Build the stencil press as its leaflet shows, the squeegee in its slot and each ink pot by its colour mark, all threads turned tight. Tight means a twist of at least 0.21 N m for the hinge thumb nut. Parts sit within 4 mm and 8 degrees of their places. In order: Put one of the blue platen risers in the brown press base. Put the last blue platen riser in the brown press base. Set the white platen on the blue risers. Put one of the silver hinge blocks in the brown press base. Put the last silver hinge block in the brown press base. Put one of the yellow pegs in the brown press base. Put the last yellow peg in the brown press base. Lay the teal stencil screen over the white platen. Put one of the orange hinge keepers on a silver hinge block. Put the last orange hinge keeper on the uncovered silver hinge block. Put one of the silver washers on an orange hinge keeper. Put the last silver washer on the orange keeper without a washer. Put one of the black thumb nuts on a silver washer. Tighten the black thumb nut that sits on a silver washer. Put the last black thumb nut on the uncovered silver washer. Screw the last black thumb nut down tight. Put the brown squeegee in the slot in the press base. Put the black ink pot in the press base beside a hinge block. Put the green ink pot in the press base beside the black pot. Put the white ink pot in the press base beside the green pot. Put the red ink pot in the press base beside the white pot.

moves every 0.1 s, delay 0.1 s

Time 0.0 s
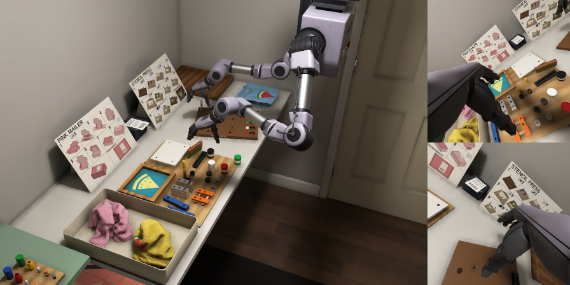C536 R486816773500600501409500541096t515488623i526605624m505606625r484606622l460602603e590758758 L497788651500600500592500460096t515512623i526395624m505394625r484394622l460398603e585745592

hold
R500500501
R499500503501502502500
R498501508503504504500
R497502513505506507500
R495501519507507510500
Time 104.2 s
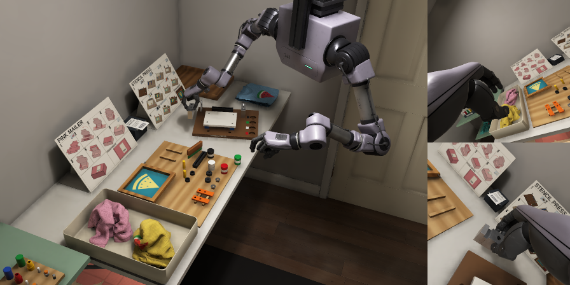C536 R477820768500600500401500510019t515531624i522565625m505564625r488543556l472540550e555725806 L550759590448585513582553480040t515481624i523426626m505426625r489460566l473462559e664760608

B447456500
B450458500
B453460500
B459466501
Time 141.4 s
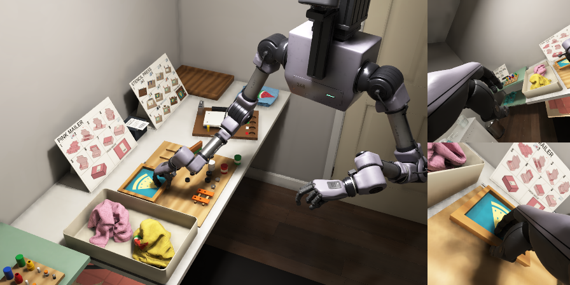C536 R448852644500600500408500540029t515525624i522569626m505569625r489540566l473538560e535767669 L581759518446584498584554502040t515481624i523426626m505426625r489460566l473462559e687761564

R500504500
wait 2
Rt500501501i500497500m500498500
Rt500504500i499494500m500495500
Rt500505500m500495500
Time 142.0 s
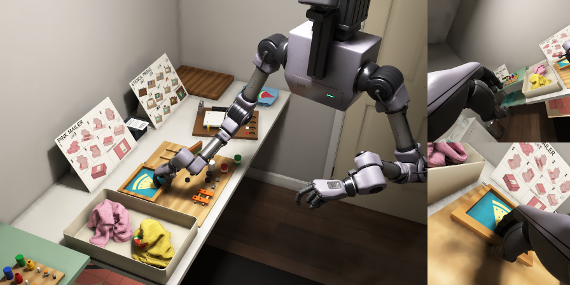C536 R447853644500600500408500540029t515525624i522569626m505569625r489540566l473538560e535767667 L581759518446584499584554502040t515481624i523426626m505426625r489460566l473462559e687761564

Rt500506500i499494500m500495500
Ri499494500m500495500
Rt500504500i499493500m500495500
Rt501500500i500497500m500495500
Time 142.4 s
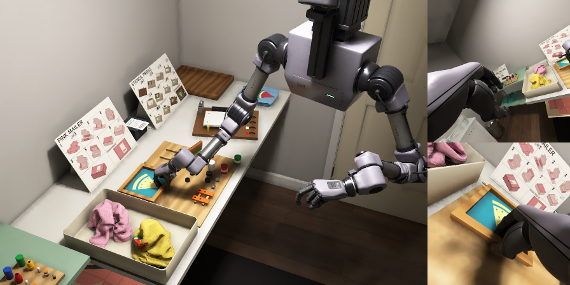C536 R447853644500600500408500540017t515531625i522562626m505562626r489540566l473538560e535767667 L581759518446584499584554502040t515481624i523426626m505426625r489460566l473462559e687761564

Rt502515495i499491497m500494497r500501499l500500499
Rt503530487i499485493m500488493r500500497l500500497
Rt505540480i498480491m500483490
Ri498479491r500500497
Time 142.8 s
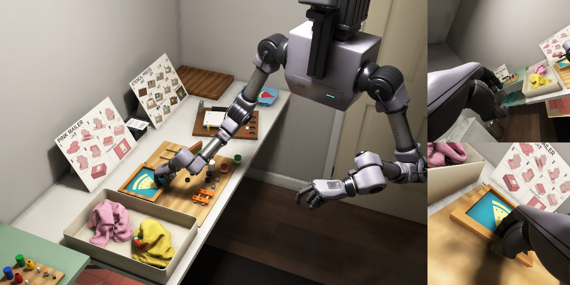C536 R447853644500600500408500540013t515532624i522560626m505560625r489540565l473538558e535767667 L581759518446584499584554502040t515481624i523426626m505426625r489460566l473462559e687761564

Ri498479491m500482491r500500497l500500498
Rr500500497l500500498
R500500500r500500497l500500498
Rr500501497l500500498
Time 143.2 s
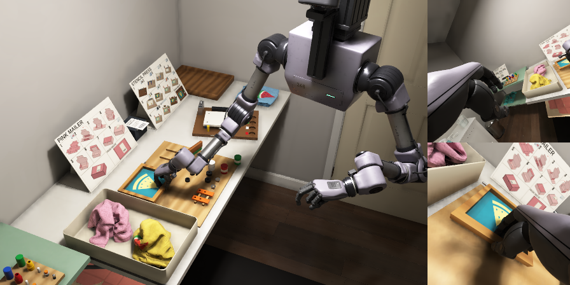C536 R448853644500600500408500540012t514533624i522560626m505560625r489540561l473538555e535767667 L581759518446584499584554502040t515481624i523426626m505426625r489460566l473462559e687761564

R500498500
R500490500r500501498l500501498
R499479500
R499463500
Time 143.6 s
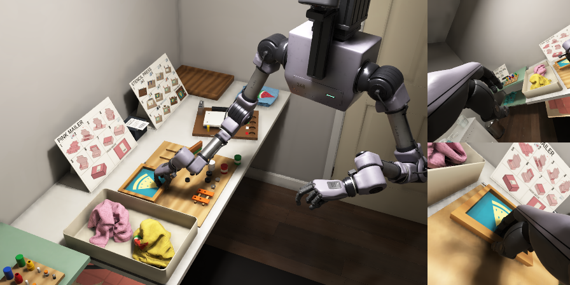C536 R448853644500600500408500540012t514533624i522560626m505560625r488541558l473538554e535767668 L581759518446584499584554502040t515481624i523426626m505426625r489460566l473462559e687761564

R499451500t506536482i498477490m500480489r500501499l500501499
R499445500
R499445500
R500455500
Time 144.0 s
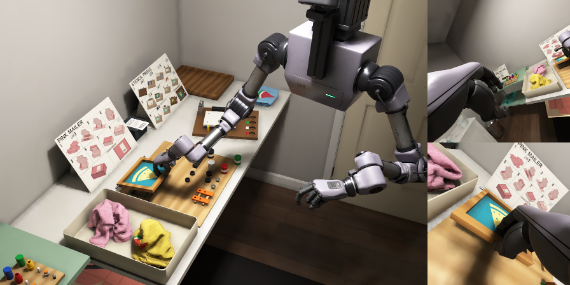C536 R448834644500600500408500540011t514535623i522561626m505561626r488542556l472539552e536765680 L581759518446584499584554502040t515481624i523426626m505426625r489460566l473462559e687760564

R500467500
R500482499
hold
hold
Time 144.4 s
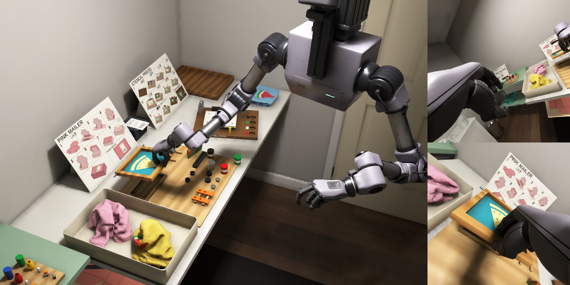C536 R448820644500600500408500540011t514535623i522561626m505561626r488542556l472540552e534762687 L581759518446584499584554502040t515481624i523426626m505426625r489460566l473462559e687760564

hold
B499500499
B494504490
B486512473
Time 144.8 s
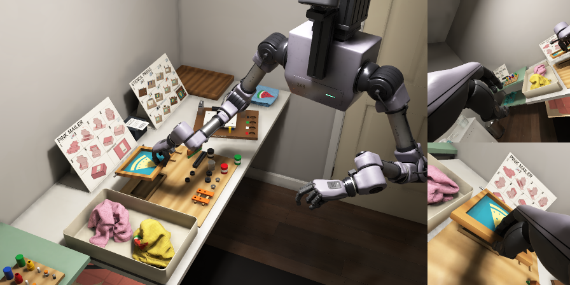C536 R448819644500600500408500540011t514535623i522561626m505561626r488542556l472540552e534762687 L581759518446584499584554502040t515481624i523426626m505426625r489460566l473462559e687761564

B477521454
B471527441
B469529437
B470528439
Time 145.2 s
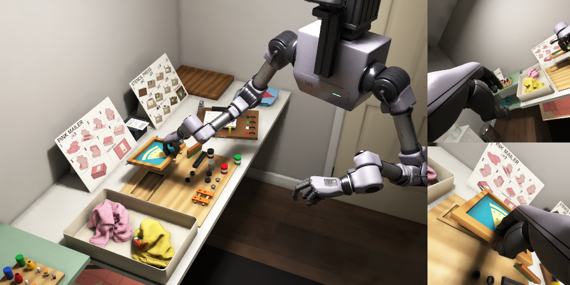C536 R461820664501600500413500550011t514535623i522561626m505561626r488542556l472540552e551762697 L580759524447585505584553493040t515481624i523426626m505426625r489460566l473462559e690761558

B476522451
B484515466
Rt506535483i498476489m500479488r500501499l500501499 B493506486
hold
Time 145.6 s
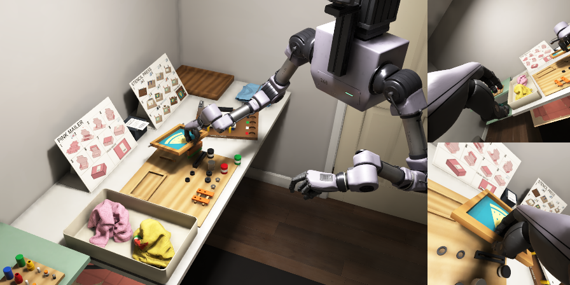C536 R482820688500600500421500562011t514535623i522561626m505561626r488542556l472540552e575762707 L579760532448585512582553480040t515481624i523426626m505426625r489460566l473462559e692761550

hold
hold
hold
hold
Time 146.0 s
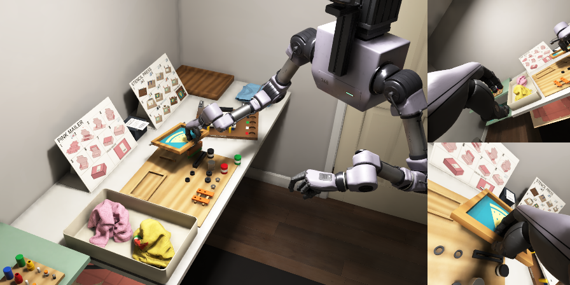C536 R482819688500600500422500562011t514534623i522561626m505561626r488543555l472540551e576762707 L578759532448584512582554480040t515481624i523426626m505426625r489460566l473462559e692761549

R501500502
R505501511501504501500
R509503522501509502500
R515505535502514502500
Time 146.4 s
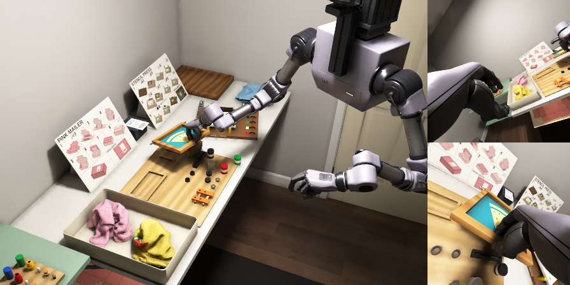C536 R483820691500600501424499565011t514534623i522561626m505561626r488543555l472540551e576761708 L578759532448584513582554480040t515481624i523426626m505426625r489460566l473462559e692761549

R519507545502517502500
R523508553503520502500
R525508556504521502500
R525508557504522502500
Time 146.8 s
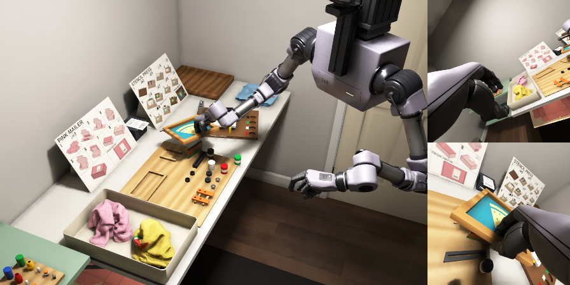C536 R491823710497600504443496582011t515534623i522561626m505561626r488543555l472540551e580756719 L578759532448584513582554480040t515481624i523426626m505426625r489460566l473462559e692760549

R525509558504523502500
R524509557504522502500
R525509558505522501500
R526509559505523501500
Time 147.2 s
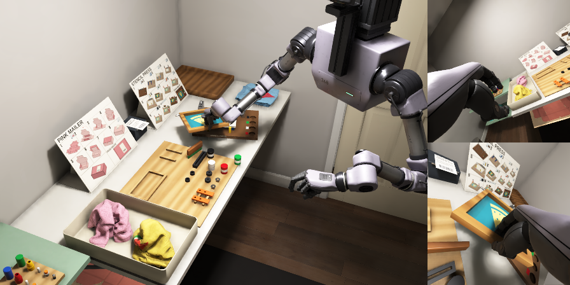C536 R501827734497600509471490595011t515534623i522561626m505561626r488543555l472540551e582749729 L578759532448584513582554480040t515481624i523426626m505426625r489460566l473462559e692760549

R524508557504522500500t506534483m500479487
R522508552504520500500
R519508545504518500500
R513513529503513500500
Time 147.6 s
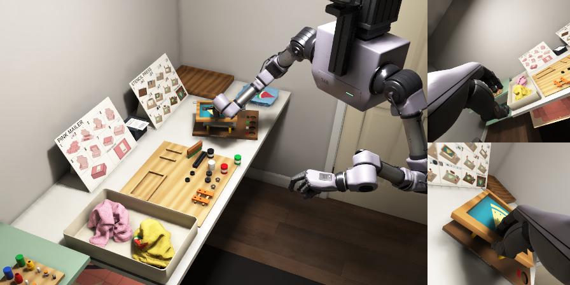C536 R510830755499599514498486599011t515534623i522561626m505560625r488543555l472540551e580744734 L578759532448584513582554480040t515481624i523426626m505426625r489460566l473462559e692760549

R506517515502507500500
R502514503501503499500
hold
hold
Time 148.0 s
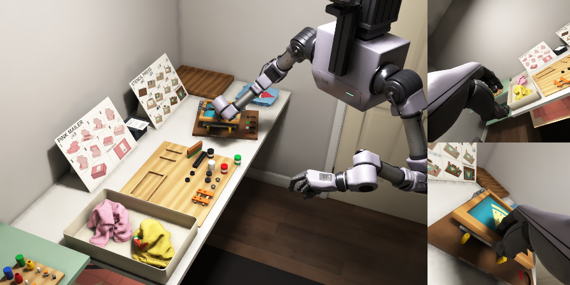C536 R514836763502599516511484598011t516534623i522561626m505560625r488543555l472540551e579747730 L578759532448584512582554480040t515481624i523426626m505426625r489460566l473462559e692761549

R500499500
hold
R500502500500498501500
R500504500499497502500
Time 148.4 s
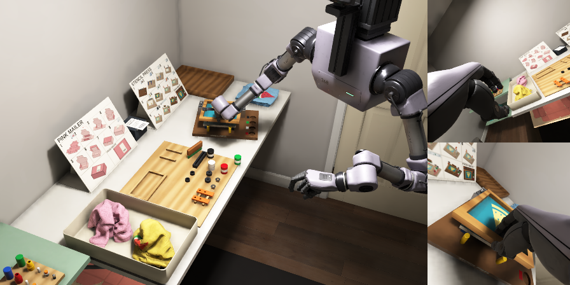C536 R514836763502599516510483598011t516534624i522561626m505560625r488543555l472540551e579748730 L578759532448584513582554480040t515481624i523426626m505426625r489460566l473462559e692761549

R501506501498497503500
R500505501498497503500
R500505501499497502500
R500505500
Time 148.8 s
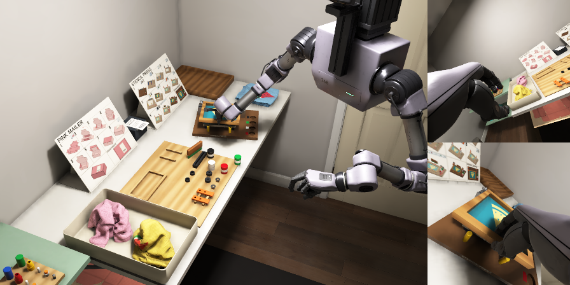C536 R514839763497599513506487599011t516534624i522561626m505560625r488543555l472540551e581747730 L578759532448584513582554480040t515481624i523426626m505426625r489460566l473462559e692761549

R500505500t504534484
R500503500
R501502500
R501502500500500498500
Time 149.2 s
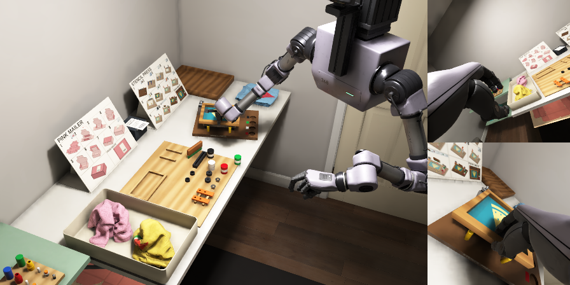C536 R514841763497599513506487599011t515534624i522560626m505560625r488543555l472540551e581749729 L578759532448584512582554480040t515481624i523426626m505426625r489460566l473462559e692761549

R500503500
R498504500
R499505500501500499500
R500505500
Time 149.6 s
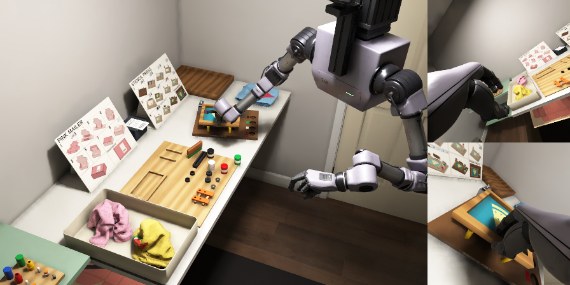C536 R514842763499599513506487599011t515534624i522560626m505560625r488543555l472540551e580750727 L578759532448584512582554480040t515481624i523426626m505426625r489460566l473462559e692761549

R500505500
R500504500
hold
hold
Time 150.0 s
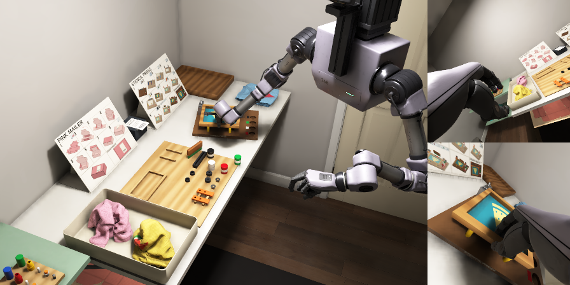C536 R514844763500599513505487599011t515534624i522560626m505560625r488543555l472540551e579752725 L578759532448584512582554480040t515481624i523426626m505426625r489460566l473462559e692761549

R500493500
R500486500
R499481501
R500483501
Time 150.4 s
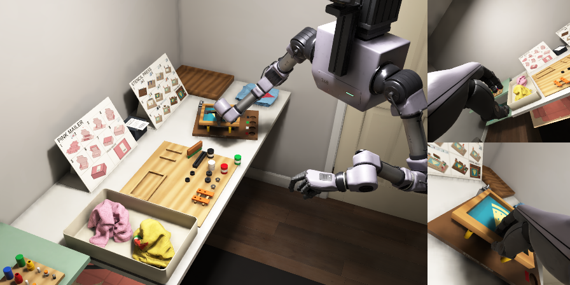C536 R514841763499599513505487599011t515534624i522560626m505560625r488543555l472540551e580750727 L578759532448584513582554480040t515481624i523426626m505426625r489460566l473462559e692761549

R500490500
R500496500
hold
hold
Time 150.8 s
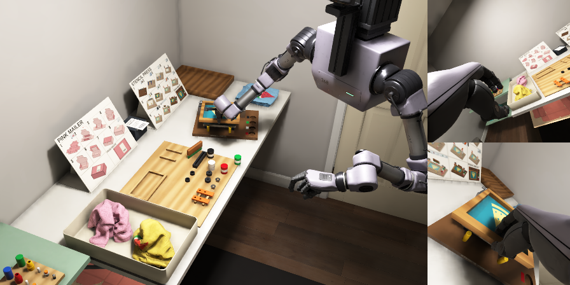C536 R514837763499599513505487599011t515534624i522560626m505560625r488543555l472540551e581746732 L578759532448584512582554480040t515481624i523426626m505426625r489460566l473462559e692761549

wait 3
R499500501
hold
hold
R500499500
hold
R500500500500501501500
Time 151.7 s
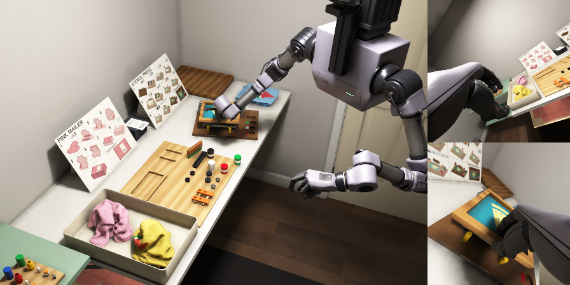C536 R513837763500599513505487599011t515534624i522560626m505560625r488543555l472540551e580746731 L578759532448584513582554480040t515481624i523426626m505426625r489460566l473462559e692761549

R500503500499501502500
R501505501498501503500
R501506501499501503500
R500505501
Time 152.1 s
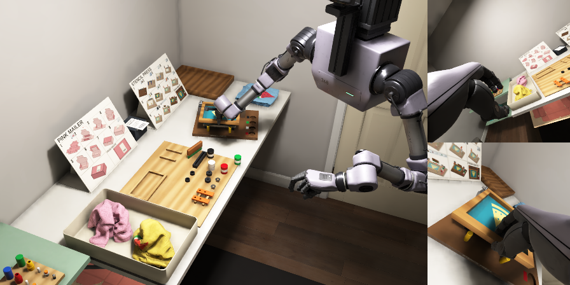C536 R514839763497599511507489599011t515534624i522560626m505560625r488543555l472540551e581746731 L578759532448584513582554480040t515481624i523426626m505426625r489460566l473462559e692761549

R500505499
R501503499500500499500
R502502500
R500502500500500498500
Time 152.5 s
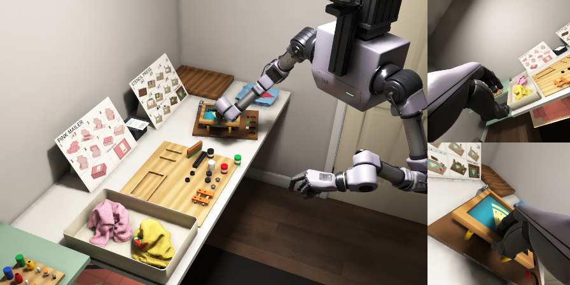C536 R514841763497599511507490599011t515534624i522560626m505560625r488543555l472540551e581748730 L578759532448584512582554480040t515481624i523426626m505426625r489460566l473462559e692761549

R499503500
R499504499500500498500
R499505500
R499505500t503534484
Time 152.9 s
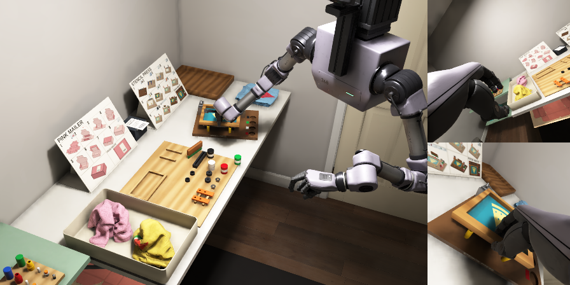C536 R514842763499599510507490599011t515534624i522560626m505560625r488543555l472540551e580749728 L578759532448584512582554480040t515481624i523426626m505426625r489460566l473462559e692761549

R500506501
R500504500
hold
R500500500
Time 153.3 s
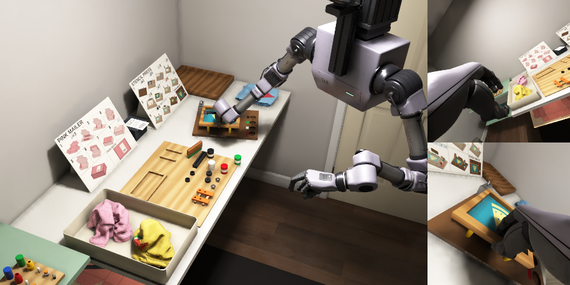C536 R514844763499599510507490599011t515534624i522560626m505560625r488543555l472540551e579751726 L578759532448584512582554480040t515481624i523426626m505426625r489460566l473462559e692761549

hold
Rt504532485m500481489
Rt501516495i499488496m500490496
Rt499500500i500501500m500499500
Rt500499500m500501500
R500501500i500501500
Rt500500499m500501499
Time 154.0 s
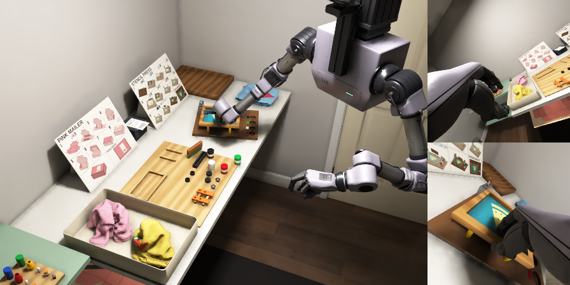C536 R514844763499599510507490599015t514531624i522562626m505561626r488543555l472540551e579751726 L578759532448584513582554480040t515481624i523426626m505426625r489460566l473462559e692761549

Ri500501500m500501500
Rt500496500i501506500m500505500r500499501l500500501
Rt501495500i501506499m500506500r500499505l500499504
Rt501496501i500504499m500504500r500497506l501497505
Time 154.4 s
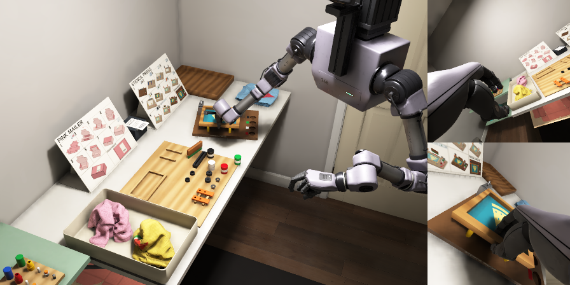C536 R514845763499599511507490599021t514529624i522566626m505565625r488543556l472540551e579751725 L578759532448584513582554480040t515481624i523426626m505426625r489460566l473462559e692761549

Rm500501500r500498507l501498506
Ri500499500r500499505
Rt500501500r500500504l500500503
hold
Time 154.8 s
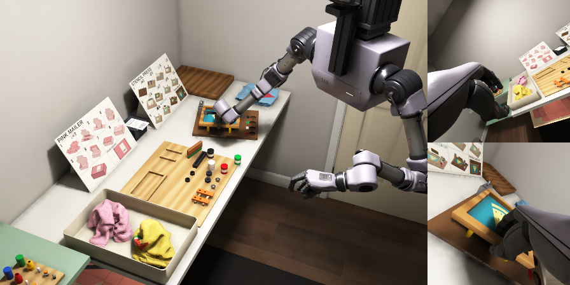C536 R514845763499599511507489599026t515526624i522567625m505567625r489540564l473538558e579751725 L578759532448584513582554480040t515481624i523426626m505426625r489460566l473462559e692761549

hold
R500486501r500500501l500500501
R499473497500499500500t500498500i500502500m500502500
R497473480499493500500t500495500i501506500m500505500
R494482457498487500500t500491500i501509500m500508500
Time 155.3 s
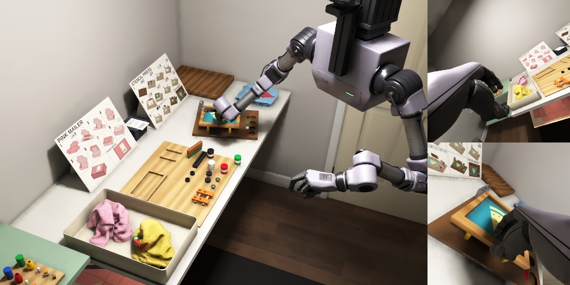C536 R513839763499599511507489599026t515526624i522567625m505568625r489540566l473538559e580747731 L578759532448584513582554480040t515481624i523426626m505426625r489460566l473462559e692760549

R493493440498483499500t500489500i501510500m500510500
R491499431498482499500t500489500i501510500m500511500
R490503428498481499500t500489500i501511500m500511500
R490503428498481500500t500489500i501511500m500511500
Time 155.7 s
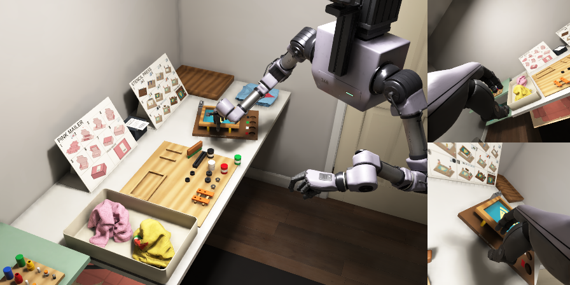C536 R511835741497600508485491599049t515515624i523579625m505579625r489540566l473538560e585749730 L578759532448584513582554480040t515481624i523426626m505426625r489460566l473462559e692761549

R490503427498480500500t500489500i501511500m500511500
R490503428498481500500t500488500i501511500m500511500
R490503430499481499500t500489500i501510500m500510500
R489503429499481499500m500507500
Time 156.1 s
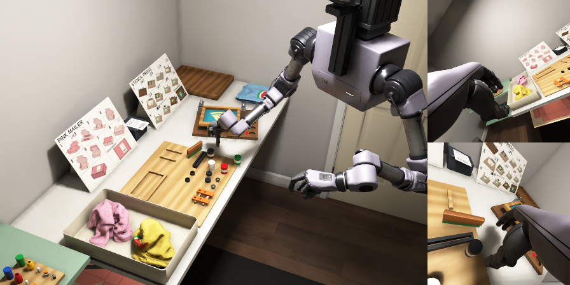C536 R507836711496600505459494591077t515501625i525593626m505593625r489540566l473538560e591761715 L578759532448584512582554480040t515481624i523426626m505426625r489460566l473462559e692761549

R490503428498481499500
R490503428498481499500
R490503430498481499500
R489503428498480499500
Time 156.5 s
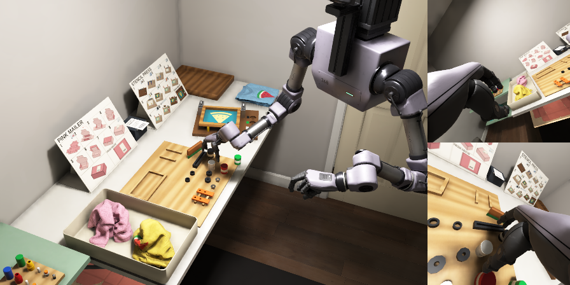C536 R503837682497600503436496577091t515494625i525600625m505600625r489540566l473538560e593769695 L578759532448584512582554480040t515481624i523426626m505426625r489460566l473462559e692761549

R490503428498481499500
R490504430499481499500
R491509437499482499500
R492515445499484499500
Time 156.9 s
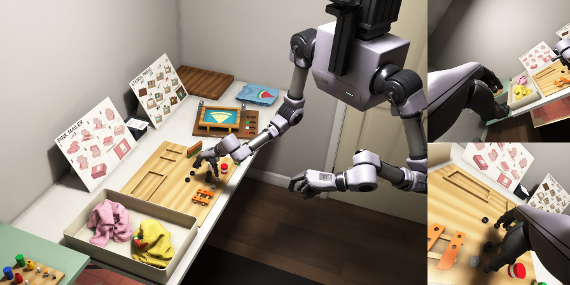C536 R499838656498600501420498560091t515494625i525600625m505600625r489540566l473538560e591772674 L578759532448584512582554480040t515481624i523426626m505426625r489460566l473462559e692761549

R496522465499488499500
R498525485499492500500
R500518499499496500500
hold
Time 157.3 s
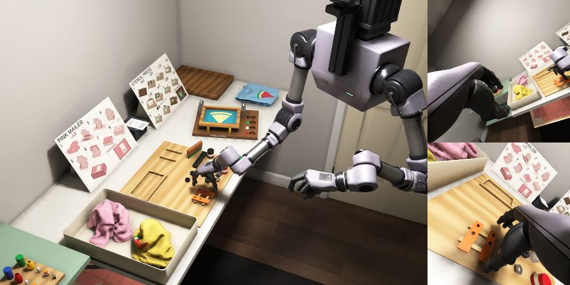C536 R497846636500600500409500541091t515494625i525600625m505600625r489540566l473538560e587771663 L578759532448584512582554480040t515481624i523426626m505426625r489460566l473462559e692761549

hold
hold
hold
hold
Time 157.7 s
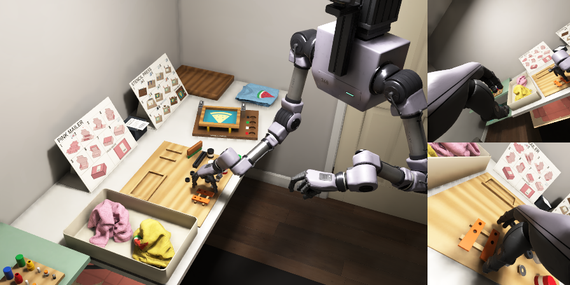C536 R497848637500600500408500539091t515494625i525600625m505600625r489540566l473538560e587771663 L578759532448584513582554480040t515481624i523426626m505426625r489460566l473462559e692761549

R500505500
R500510501
R500512501
R500511500
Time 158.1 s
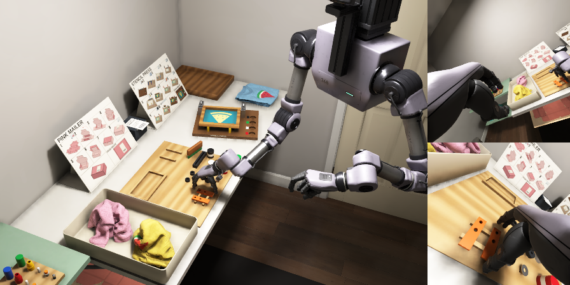C536 R497851637500600500408500540091t515494625i525600625m505600625r489540566l473538560e586771663 L578759532448584512582554480040t515481624i523426626m505426625r489460566l473462559e692761549

R500510499
R500507499
R500504500
hold
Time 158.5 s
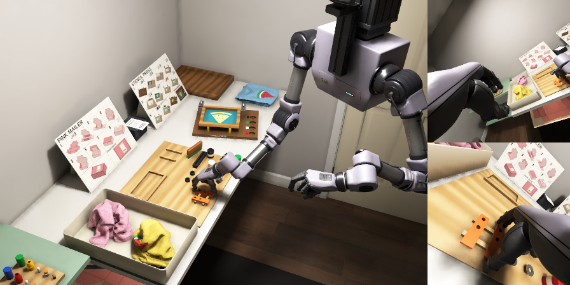C536 R497854637500600500408500540091t515494625i525600625m505600625r489540566l473538560e584771662 L578759532448584512582554480040t515481624i523426626m505426625r489460566l473462559e692761549

hold
R500500500t500501500i500498500m500499500
Rt500505500i500495500m500495500
Rt500508500i499492500m500492500
Rt500510500i499491500m500490500
Rt500501500i500499500m500499500
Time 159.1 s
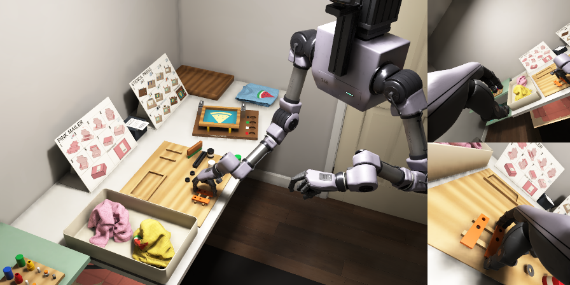C536 R497854637500600500408500540081t515499625i525594626m505595625r489540566l473538560e584771662 L578759532448584513582554480040t515481624i523426626m505426625r489460566l473462559e692761549

Rt500508501i500497501m500498500r500500498l500500499
Rt501517501i500494501m500494500r500500497l500500497
Rt501521500i499490500m500491499
Rt501519500i499490500r500500497
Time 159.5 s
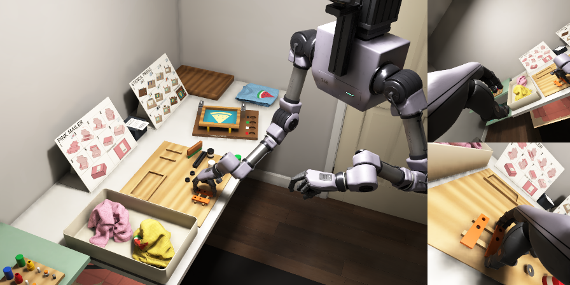C536 R497854637500600500408500540076t515502625i525593626m505593625r489540564l473538558e584771662 L578759532448584513582554480040t515481624i523426626m505426625r489460566l473462559e692761549

Rt501519500i499489500m500489499r500500497l500500498
Rl500500498
Rr500500497l500500498
Rl500500498
R500498500
